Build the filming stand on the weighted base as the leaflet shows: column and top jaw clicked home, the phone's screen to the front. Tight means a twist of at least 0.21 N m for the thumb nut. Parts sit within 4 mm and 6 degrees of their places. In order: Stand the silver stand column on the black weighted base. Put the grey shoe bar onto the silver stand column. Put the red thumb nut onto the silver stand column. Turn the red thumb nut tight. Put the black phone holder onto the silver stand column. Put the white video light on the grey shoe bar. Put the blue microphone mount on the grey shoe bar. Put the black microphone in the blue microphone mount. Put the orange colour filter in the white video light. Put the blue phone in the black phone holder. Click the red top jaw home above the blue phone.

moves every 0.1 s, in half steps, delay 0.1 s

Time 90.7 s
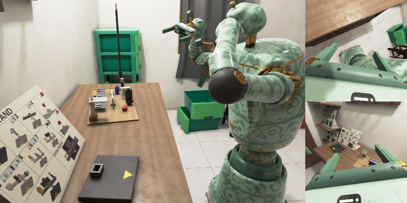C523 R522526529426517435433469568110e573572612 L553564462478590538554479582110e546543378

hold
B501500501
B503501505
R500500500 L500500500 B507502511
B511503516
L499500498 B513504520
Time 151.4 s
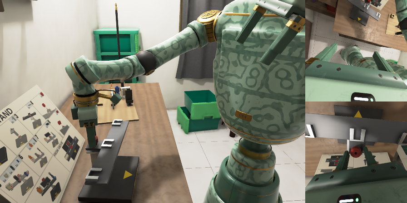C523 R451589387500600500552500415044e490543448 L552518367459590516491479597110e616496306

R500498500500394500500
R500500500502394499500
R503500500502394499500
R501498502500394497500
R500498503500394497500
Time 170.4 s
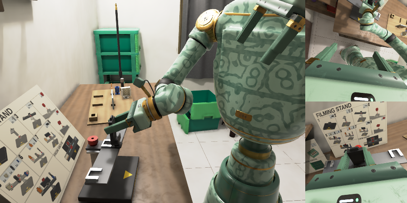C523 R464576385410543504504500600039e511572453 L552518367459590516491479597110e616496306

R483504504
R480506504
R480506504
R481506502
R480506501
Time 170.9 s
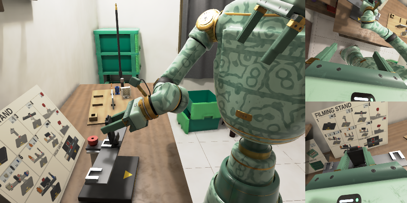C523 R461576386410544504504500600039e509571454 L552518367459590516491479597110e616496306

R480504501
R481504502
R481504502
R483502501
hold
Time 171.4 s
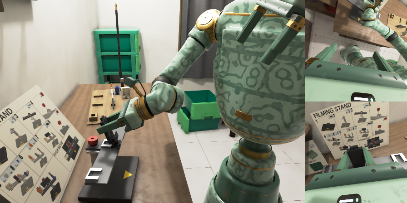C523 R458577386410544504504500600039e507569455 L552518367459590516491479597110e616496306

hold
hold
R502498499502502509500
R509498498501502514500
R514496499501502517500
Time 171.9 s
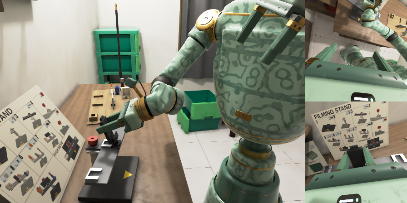C523 R459576386408538505505500600039e508570455 L552518367459590516491479597110e616496306

R519494498501502520500
R520494496501500523500
R520494499502500524500
R518492500501500523500
R516492500501500520500
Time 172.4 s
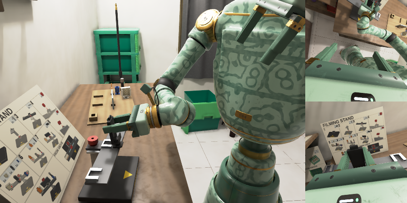C523 R464575386402520506506500600039e510572455 L552518367459590516491479597110e616496306

R510496500
R504500499500500503500
hold
hold
R501498502
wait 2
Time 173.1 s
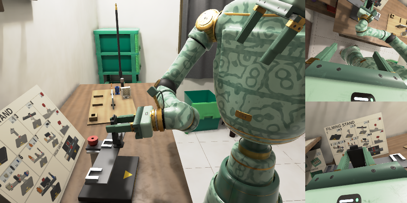C523 R465575386401515506506500600039e511572454 L552518367459590516491479597110e616496306

hold
R500500503501502502500
R497502505
hold
R498502501498500501500
R500502500
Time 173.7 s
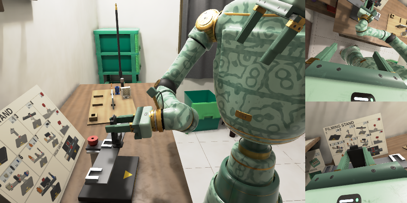C523 R464575386401514507507500600039e511572455 L552518367459590516491479597110e616496306

R500502500
R501502502
R500500500
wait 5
R500500503
R497500505
R494500505499500498500
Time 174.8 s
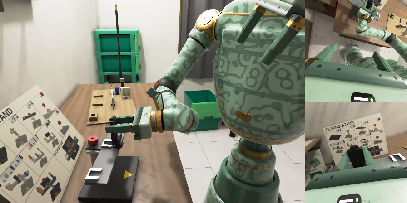C523 R464575386401514507507501600039e511572455 L552518367459590516491479597110e616496306

R491500505
R488500502
R488498502
R488498502
R488500502
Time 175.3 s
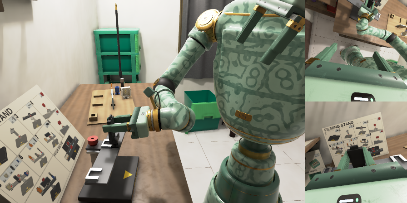C523 R462575387401515506507501600039e509571456 L552518367459590516491479597110e616496306

R490500500
R490500500
R488500502
R488500502
R490500503
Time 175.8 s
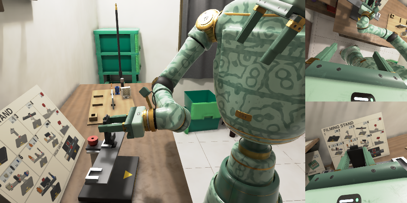C523 R458575387401515506507501600039e508570456 L552518367459590516491479597110e616496306

R491500502
R491500502
hold
R500500500
hold
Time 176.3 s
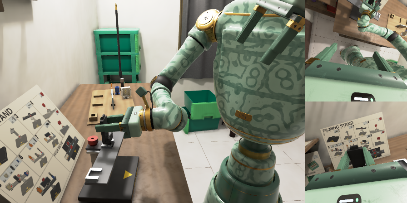C523 R457575387401515507507501600039e507569456 L552518367459590516491479597110e616496306

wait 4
R500500500500500500520
R501500502
R503498500
hold
hold
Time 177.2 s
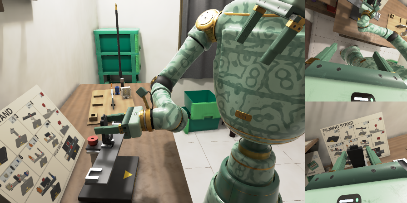C523 R457575387401515507507501600059e507570456 L552518367459590516491479597110e616496306

hold
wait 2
R528494500
R557492500
R574492515
R575496535
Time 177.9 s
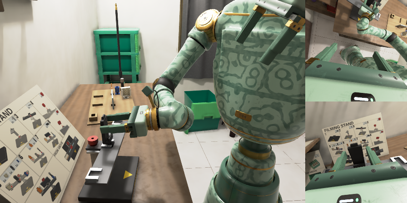C523 R465574387401515506506501600059e512574457 L552518367459590516491479597110e616496306

R545506574
R509516609500502500520
R486520625500504497500e492502617
R480520627500508497500e493492614
R478522629499516493500e505490604
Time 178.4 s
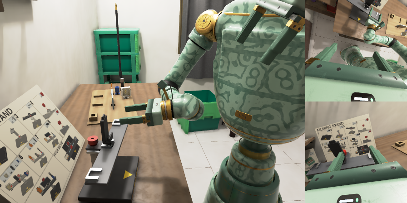C523 R471578415402517508508501600079e514577482 L552518367459590516491479597110e616496306

R475522628499522486500
R475520628498526481500
R477520630495528481500
R478522631492528481500
R478522631492530481500e524472581
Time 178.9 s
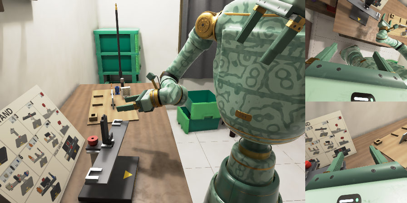C523 R464584450410533528530502595079e520573507 L552518367459590516491479597110e616496306

R481520629490532482500e524468574
R481520629489532483500
R484520632489534483500
R486518632489534486500
R488520631491534489500
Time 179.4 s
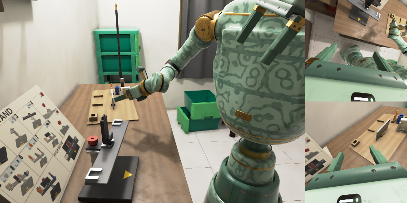C523 R460590485427550547556505583079e527562527 L552518367459590516491479597110e616496306

R488520631494536489500
R490520630497536490500
R494520629498536491500
R497522629499536493500
R498524631498534494500
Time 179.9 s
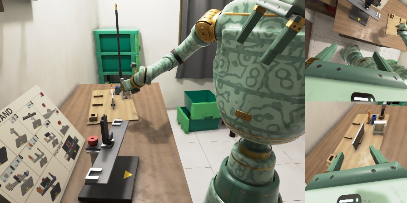C523 R457595516447557563578503563079e533553537 L552518367459590516491479597110e616496306

R500526629499532496500
R501528625499528496500
R501528612499524496500
R500528595497518497500
R498526571497512500500
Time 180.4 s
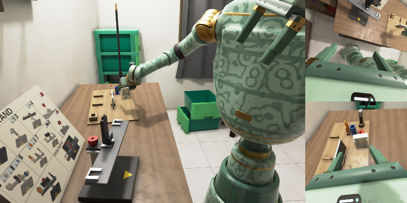C523 R457604551469561573592499540079e536547541 L552518367459590516491479597110e616496306

R496522549497508500500
R497512525
R498502507500502500500
hold
hold
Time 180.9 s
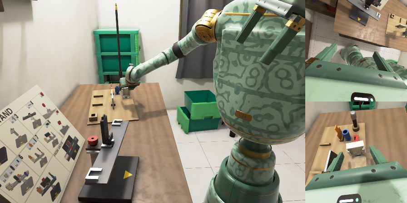C523 R456607557472562574593500536079e535547541 L552518367459590516491479597110e616496306

hold
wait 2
R496514514
R489528527500502500500
R487532534
R487528534
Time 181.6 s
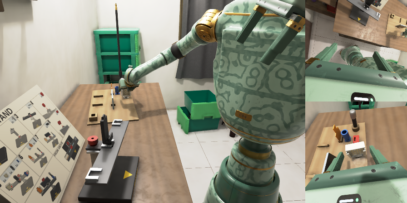C523 R454612562473561574594500535079e532547540 L552518367459590516491479597110e616496306

R490520526
R494514518
R499508508
hold
hold
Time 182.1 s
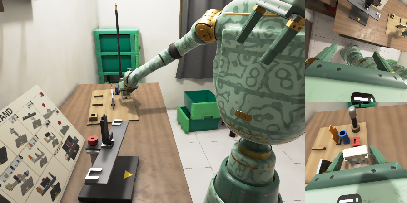C523 R452616566473561574594500535079e530547539 L552518367459590516491479597110e616496306

R500498500500500500460
R500500500500500500460
R500500500500500500460
R501500502498500501490
R501500502498500501490
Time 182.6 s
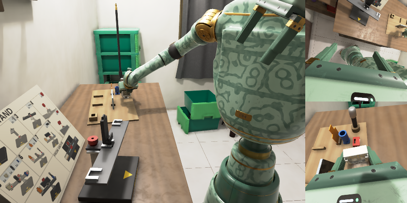C523 R452616566472562574594500535060e530547539 L552518367459590516491479597110e616496306

R500500500500500500490
hold
hold
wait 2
R500482500
R502462496
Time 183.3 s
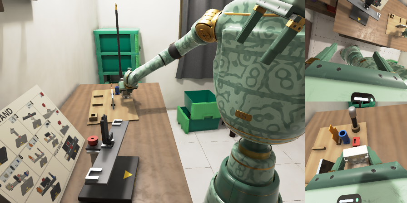C523 R452615566473562574594500535060e530546540 L552518367459590516491479597110e616496306

R508448475500496500500
R512444449501492504500
R518446418503486507500
R522450394503482510500e529504507
R522456384503478516500
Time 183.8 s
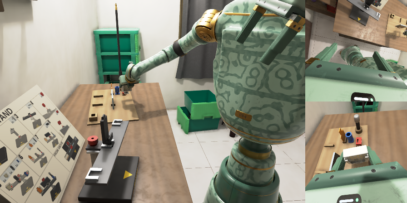C523 R456601552464560571590503543060e538544543 L552518367459590516491479597110e616496306

R521460377504476520500
R519464374503472523500
R517466372501470527500
R518466370498468530500
R515466366497466528500e486522483
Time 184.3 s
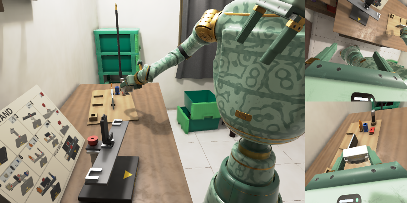C523 R462590515433546558572522566060e541551541 L552518367459590516491479597110e616496306

R514466365494464528500e475522479
R514468365493464526500e471528474
R515470364492466522500e468534467
R515470364491466518500
R515472364492466512500
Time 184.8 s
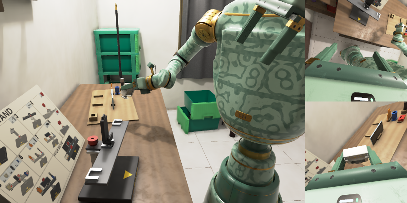C523 R466582483412532535545537581060e534560532 L552518367459590516491479597110e616496306

R515474364492468506500
R515476364494470499500
R514478365497474493500
R513480363500476487500e470558390
R513482363503478485500e475552374
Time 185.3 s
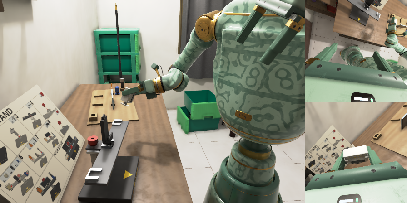C523 R470576446406534510524541588060e527576508 L552518367459590516491479597110e616496306

R512484366509482482500e485546358
R512486366514484479500e493534343
R511486365516486479500e500518338
R511486367518488480500e502500341
R508488367520490481500e503484348
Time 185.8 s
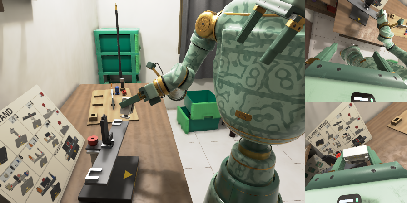C523 R473572407414552502517525595060e526584467 L552518367459590516491479597110e616496306

R505490370520490484500
R502492369520490486500
R499494369518490490500
R496498369516490495500
R490506374513490497500
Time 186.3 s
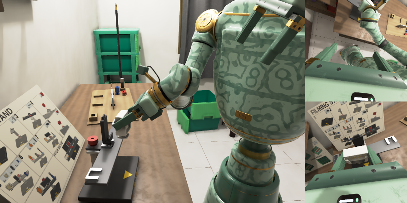C523 R473571376421560507513506599060e525570433 L552518367459590516491479597110e616496306

R485516386509490498500
R481526410504490499500
R478534448
R479534481
R487520497498496501500
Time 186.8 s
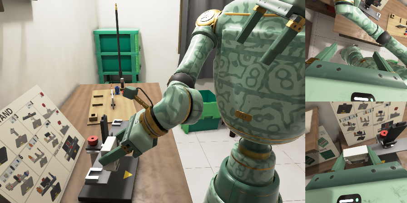C523 R468578353421561507507499600060e521556420 L552518367459590516491479597110e616496306

hold
hold
hold
hold
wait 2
R498500501
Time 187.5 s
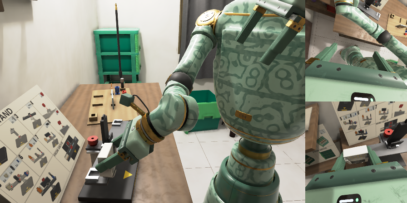C523 R467580352421561505506499600060e521557421 L552518367459590516491479597110e616496306

R496504501
R494508499
R494508499
R497506500
hold
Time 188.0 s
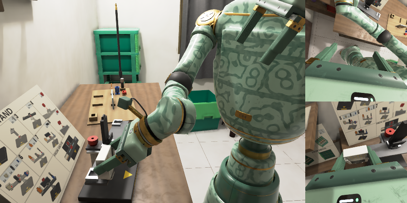C523 R466582352421561505506499600060e520556421 L552518367459590516491479597110e616496306

R501502502
hold
R501502502
hold
R500498500
hold
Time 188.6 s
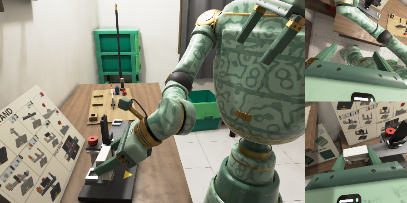C523 R466582352421561505506499600060e520556421 L552518367459590516491479597110e616496306

hold
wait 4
R498500501497500500500
R495500504
R491500505
R490500503500498500500
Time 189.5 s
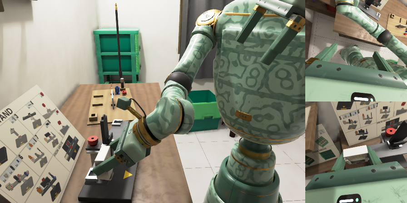C523 R465582353421561504506500600060e519556422 L552518367459590516491479597110e616496306

R488500502
R488500502
R488500502
R488500502
R488500502
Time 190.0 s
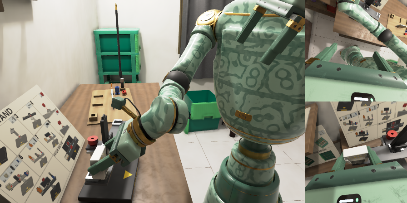C523 R462582353421561504505500600060e518555422 L552518367459590516491479597110e616496306

R488500502
R488500502
R490500500
R490502500
R490502500
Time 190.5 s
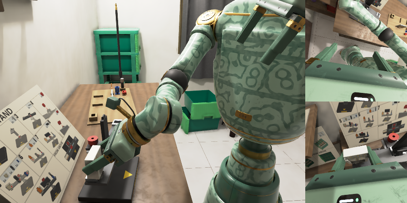C523 R459582353421561504505500600060e516554422 L552518367459590516491479597110e616496306

hold
hold
R500500500
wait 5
R500500500500500500519
R502498499
hold
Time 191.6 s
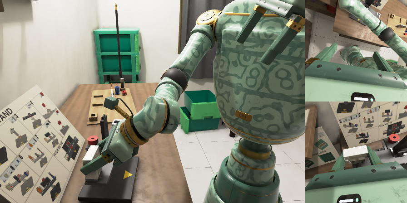C523 R458582353421561504505500600078e516554422 L552518367459590516491479597110e616496306

R501498502
hold
hold
hold
hold
R520484499
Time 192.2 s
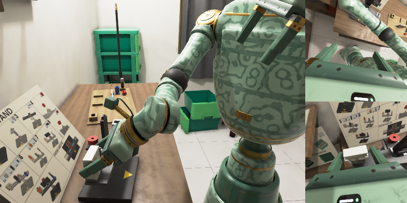C523 R459582353421561504505500600079e516554422 L552518367459590516491479597110e616496306

R537468498
R546448496
R544432497
R528418500
R508412501
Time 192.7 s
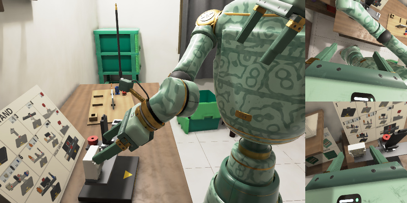C523 R468567352421561503504500600079e521555420 L552518367459590516491479597110e616496306

R501422502
R501444502
R500468500
R500488500
hold
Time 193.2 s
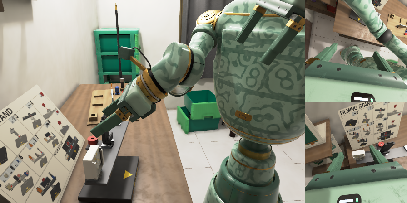C523 R469554352421561504505500600079e521551416 L552518367459590516491479597110e616496306

hold
B499498500
B495493500
B490486500
B485478500
B481471500
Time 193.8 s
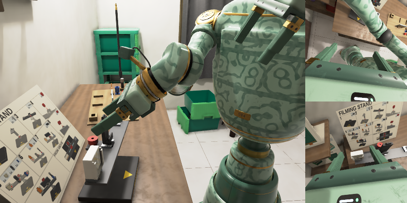C523 R468554359421561504505500600079e521550423 L552519374459590516491478597110e615496313

B478466501
B474461501
B472458500
B472458500
B471457501
